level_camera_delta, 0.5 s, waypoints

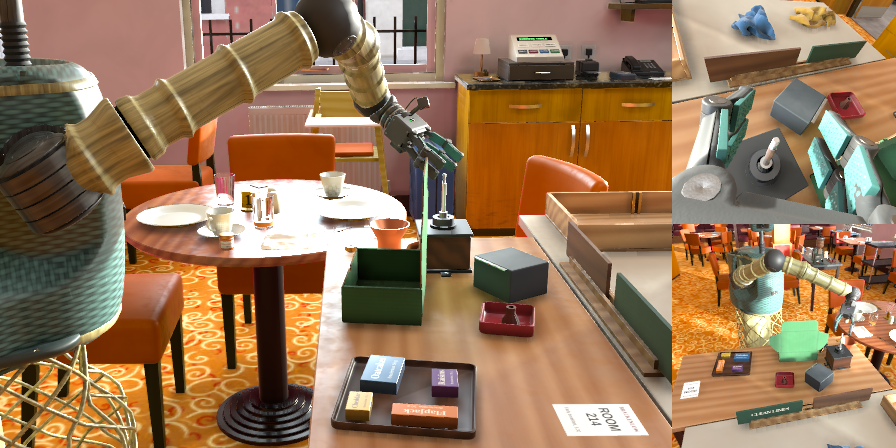R 231 370 1684, 66 56 -50, -61 2 -79, 67. Base. Camera 1408, -1 29 96, 100 2 0

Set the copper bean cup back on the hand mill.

R429472559499469499545 B500500500
